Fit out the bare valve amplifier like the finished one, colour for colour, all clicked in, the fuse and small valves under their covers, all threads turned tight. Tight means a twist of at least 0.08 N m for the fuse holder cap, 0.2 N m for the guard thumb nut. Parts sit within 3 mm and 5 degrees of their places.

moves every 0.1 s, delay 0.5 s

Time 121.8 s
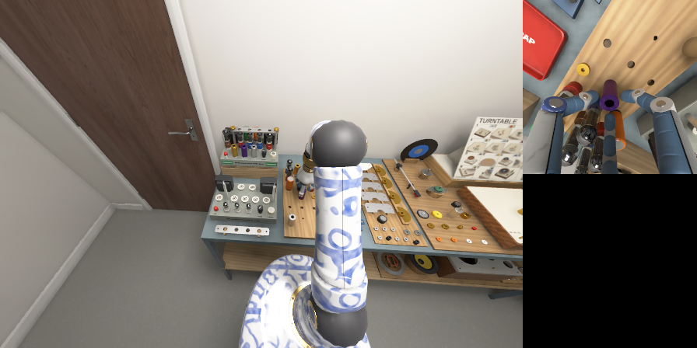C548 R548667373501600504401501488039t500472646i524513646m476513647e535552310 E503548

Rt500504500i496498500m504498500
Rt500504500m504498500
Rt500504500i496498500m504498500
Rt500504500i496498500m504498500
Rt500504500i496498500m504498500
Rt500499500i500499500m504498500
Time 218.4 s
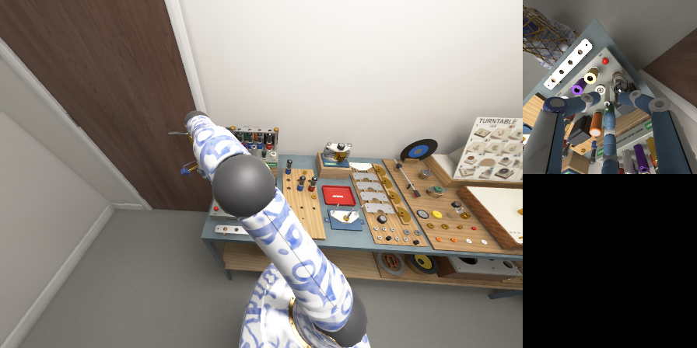C548 R454633356500600500468500595026t500477644i518511643m483510644e494553288 E503548

R506530492500494500500
R503537497
R501533500
R500524500
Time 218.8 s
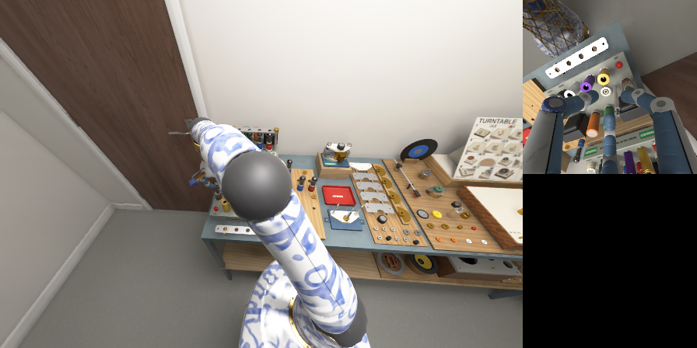C548 R459635350500600500446500584038t500473646i523514646m477514646e499548284 E503548

R500514499
hold
R500501500
hold
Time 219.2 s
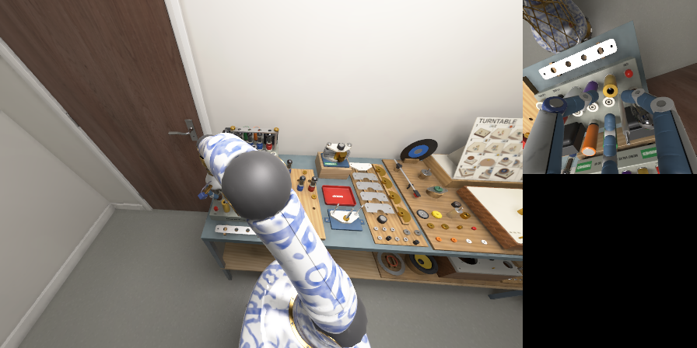C548 R461648347500600500440500580039t500473646i524514646m477514646e499548285 E503548

hold
R500507501
R500515501
R500518501e492508503
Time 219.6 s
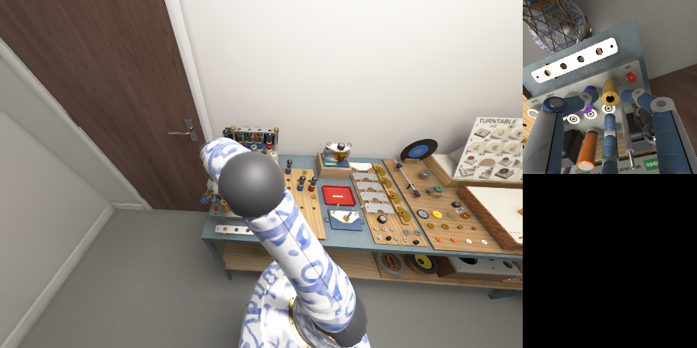C548 R461653347500600500440500580039t500473646i524514646m477514646e497550286 E503548

R500515501
R500508500
R500502500
hold
hold
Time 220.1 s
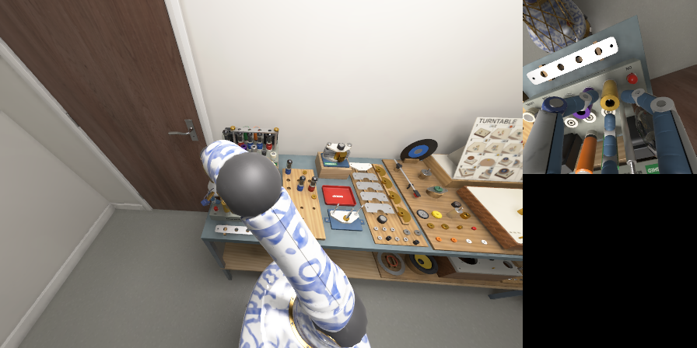C548 R461658347500600500440500580039t500473646i524514646m477514646e495552288 E503548

Rt500502500i499499500m502499500
Rt500504500i497498500m504498500
Rt500504500
Rt500504500i497498500m504498500
Rt500504500i497498500m504498500
Rt500504500i497498500m504498500
Rt500504500i496498500m504497500
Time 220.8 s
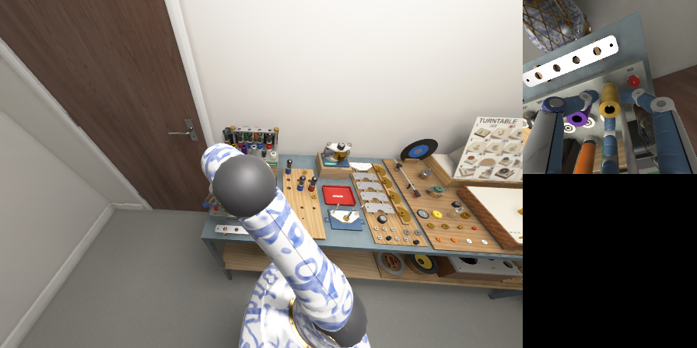C548 R461660347500600500440500580037t500474646i523513646m477513646e495553288 E503548

Rt500499500i501501500m504497500
Rt500510496i487493494m512492494
Rt500521489i475485484m525486483
Rt500524487i472484482m526485481
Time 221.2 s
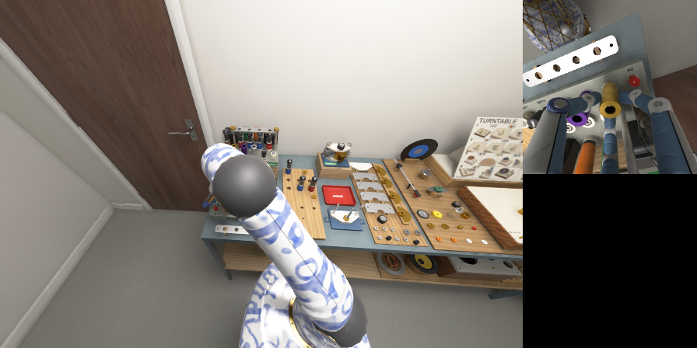C548 R461660347500600500440500580029t500478646i520512646m481511646e495553288 E503548

Rt500521489i476486485m523487484
hold
Rt500520490
hold
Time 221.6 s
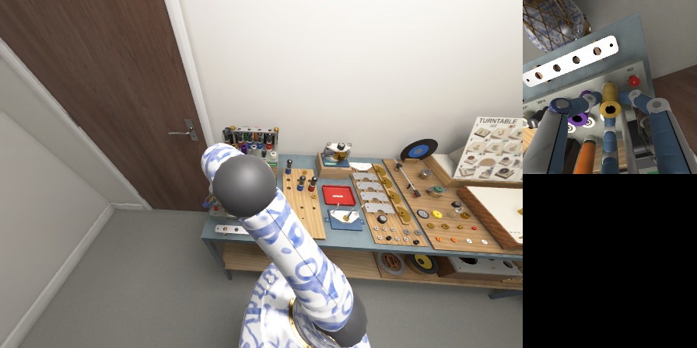C548 R461660347500600500440500580026t500479647i519511646m484509647e495553288 E503548

Rt500523488i472483481m526484481
R500499500t500528483i466480474m532481474
R500498500t500529482i465480473m533480473
R500498500m533480472
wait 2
R500495500
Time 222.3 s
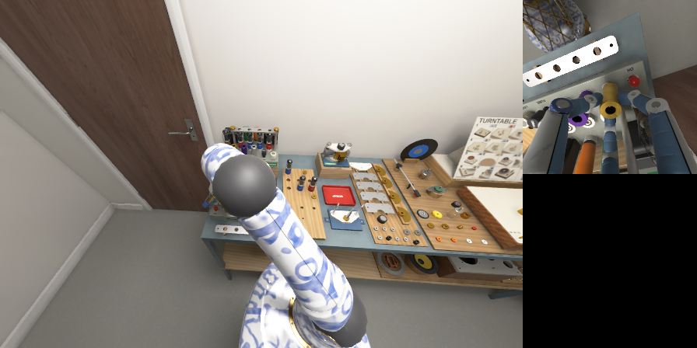C548 R461660347500600500440500580023t500481646i518510646m485509646e495553288 E503548

R500491500
R500488500
R501486499
R501483500
R500481500
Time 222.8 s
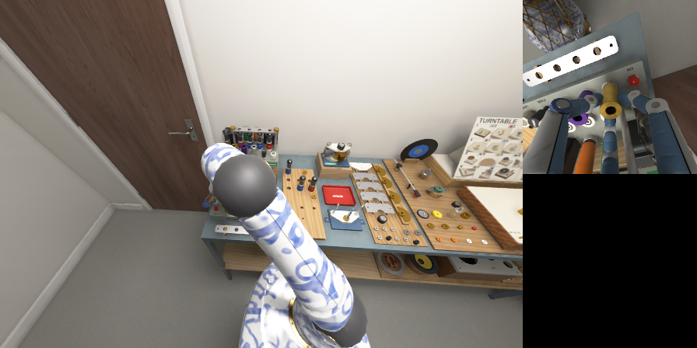C548 R461659347500600500440500580022t500481645i518510646m485509646e495553288 E503548

R500480500
R500480500
R500482500
R501485500i466479472
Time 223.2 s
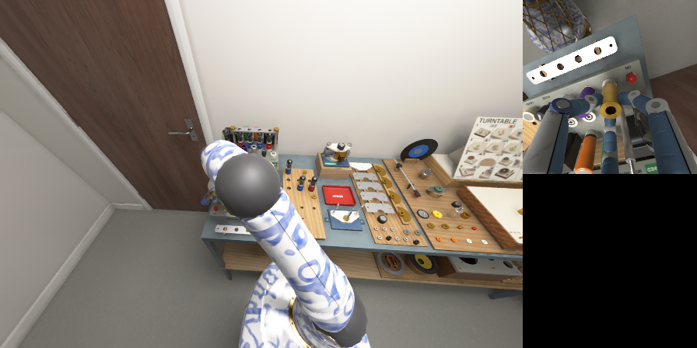C548 R461655347500600500440500580022t500481645i518510646m485509646e496551287 E503548

R500490500
R500495500
hold
hold
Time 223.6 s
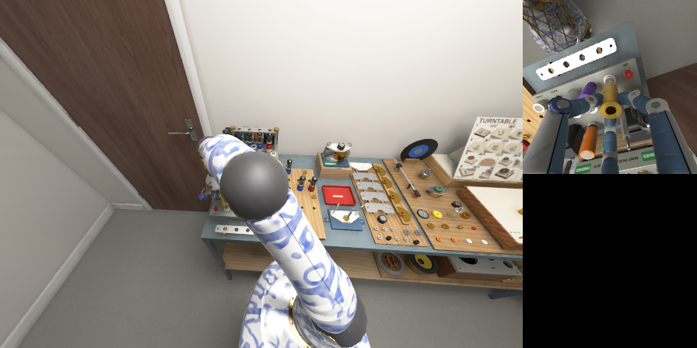C548 R460646347500600500440500580022t500481645i518510646m485509646e499548284 E503548

hold
R508491500500502500500
R519483499500505500500
R534483498500509500500
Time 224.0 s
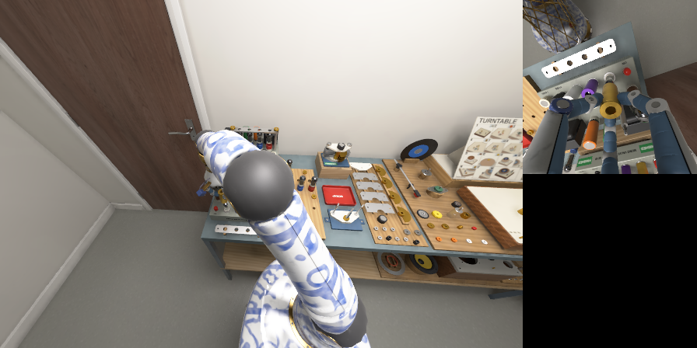C548 R461642347500600500440500580022t500481645i518510645m485509646e500547284 E503548

R546489497500511500500
R552493497500513499500t500530481i464478470m535479469
R553495496499513499500
R553499497499514500500t500534477i461476464m538477463e521490491
R552505497500514500500t500537474i458475458m541476458
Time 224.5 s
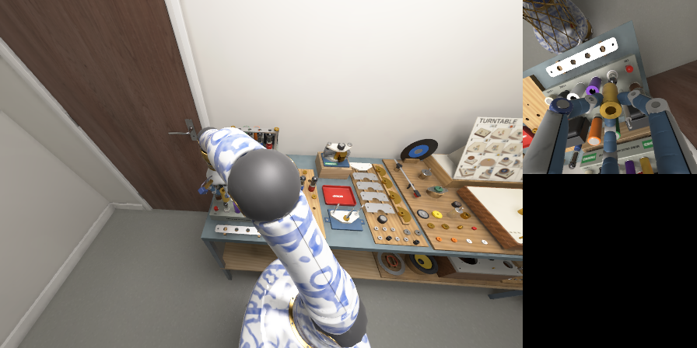C548 R466638347500600500444500583022t500481645i518510645m485509646e505544281 E503548

R551512497500513499500t500538472i456474455m542475455
R550517497500512499500t500536473i457475458m540476458
R548523497500511499500m540475458
R545526497500511499500t500538472i456475455m541474455
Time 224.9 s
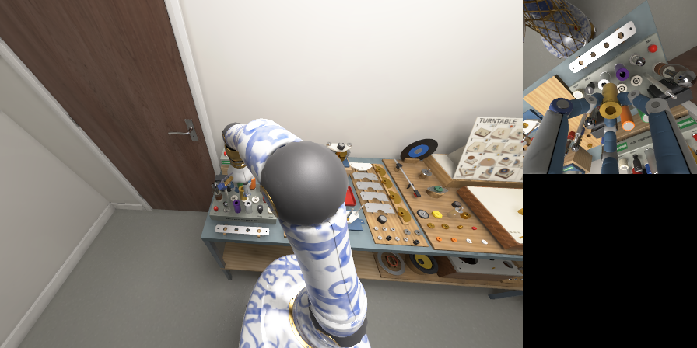C548 R485635346500600500458500591022t500481645i518510645m485509645e514539278 E503548

R544529497500511499500
R542530498500511500500
R536534498500509500500
R528536498500507499500
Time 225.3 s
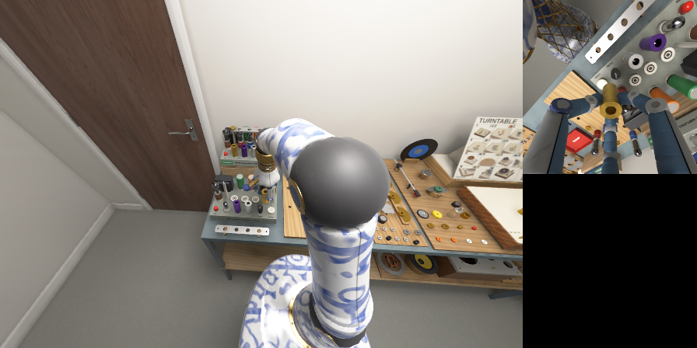C548 R506640346499600500476500597022t500482645i518510645m486510645e521536277 E503548

R516533499500504499500e491512524
R507526499
R502518499
R501511500
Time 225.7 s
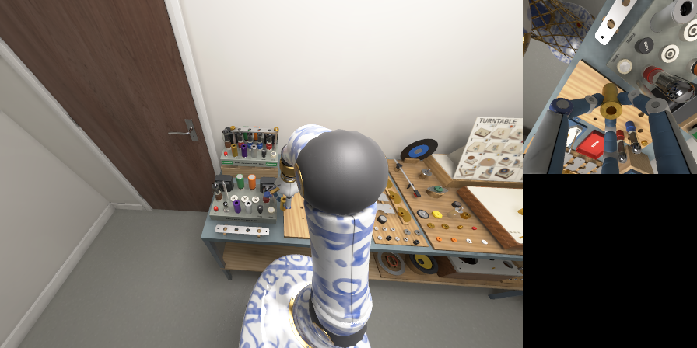C548 R525652345499600500492500600021t500482645i518510645m486510645e523538282 E503548

R500506500t501533478i459476462m538476463
R499504500t501528483i464478470m533478471
R499503500t501527484i465479472m532479473
R500502500t501527484
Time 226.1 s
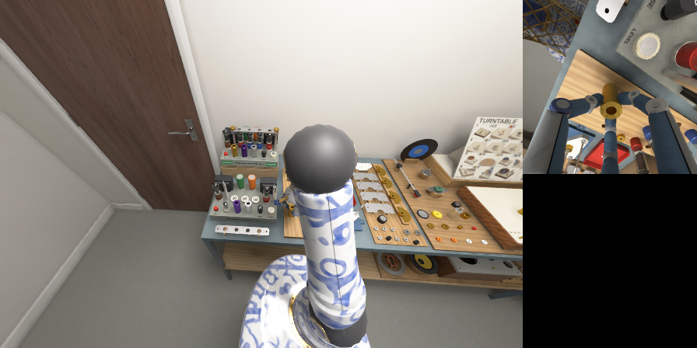C548 R533666345500600500499500600021t500482645i518510645m486510645e520543292 E503548

hold
hold
R500500500
hold
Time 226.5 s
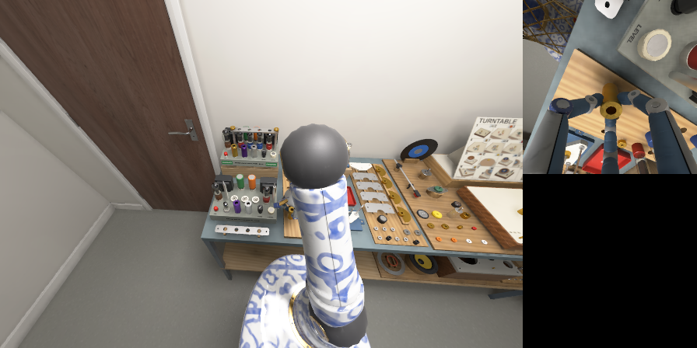C548 R533670345500600500499500600022t500481645i518510645m486509645e519544295 E503548

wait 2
Rt501522488i472484481m526484481
Rt500508497i489494495m510494495
Rt500499500i500500501m500500501
R500499500t500499500i501500500m499500500
Rt500499500i501501500m499501500
Rt500498499i501501499m499501499
Ri502501499m498501499
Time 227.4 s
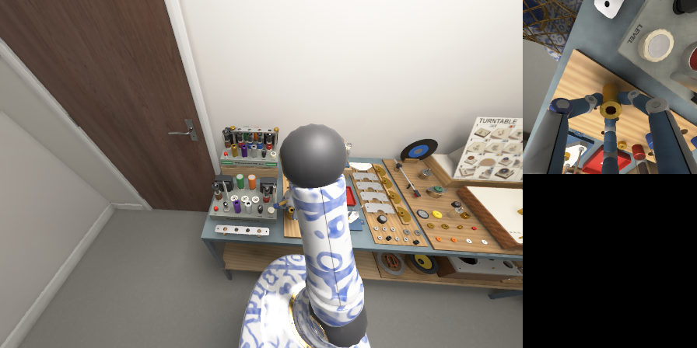C548 R533670345500600500499500600023t500481646i518510646m485509645e519544295 E503548

Rt500498499
Rt500499500i501500500
Rt500499501m497501501
Rt500498501i500501501m497501501
